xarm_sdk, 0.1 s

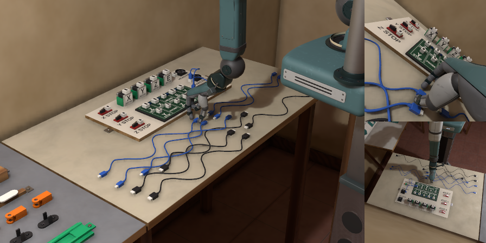R 505 146 16, -1 10 -100, 99 15 1, 10, tips 15 29 124, 15 64 125, 6 44 74. Base. Camera -654 1175 867, 67 -56 -49, -64 -76 -1
arm.set_servo_cartesian([504.5, 145.9, 15.7, 179.6, -5.5, 98.5])
arm.set_gripper_position(86)
arm.move_thumb(15.3, 29.3, 124.3)
arm.move_index(15.3, 64.5, 125.2)
arm.move_middle(6.4, 43.6, 74.3)
base.move(0.0, 0.0, 0.0)

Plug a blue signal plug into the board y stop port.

arm.set_servo_cartesian([504.6, 145.5, 13.0, 179.6, -5.6, 98.5])
arm.set_gripper_position(85)
arm.move_thumb(14.9, 28.6, 124.4)
arm.move_index(14.9, 64.3, 125.2)
arm.move_middle(6.3, 43.8, 73.7)
